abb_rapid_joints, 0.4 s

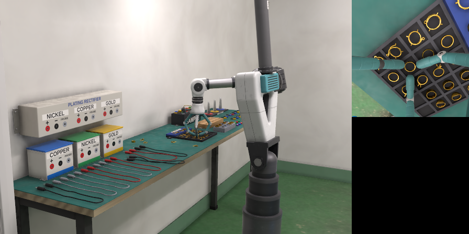R joints 84 66 -83 102 -97 86 -83, 509 -313 -9, 1 0 -100, 47 -88 0, 24, tips 0 -18 167, 16 9 167, -17 9 167. Torso joints 262. Base. Camera -594 1526 542, 55 -81 -19, -83 -56 0
MoveAbsJ [83.5,66.2,-82.9,101.7,-96.6,86.0,-82.9], vmax, fine, tool0;
g_MoveTo 24.3;
Set_thumb [0.0,-18.1,166.8];
Set_index [16.1,9.2,166.9];
Set_middle [-16.6,9.2,167.0];
Set_torso [262.3];
Set_base [0.0,0.0,0.0];

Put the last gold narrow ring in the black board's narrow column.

MoveAbsJ [85.8,60.5,-82.1,97.7,-96.3,89.2,-85.7], vmax, fine, tool0;
g_MoveTo 25.2;
Set_thumb [0.0,-19.7,167.6];
Set_index [15.4,8.8,166.9];
Set_middle [-16.8,9.2,166.9];
Set_base [0.0,-0.1,0.0];
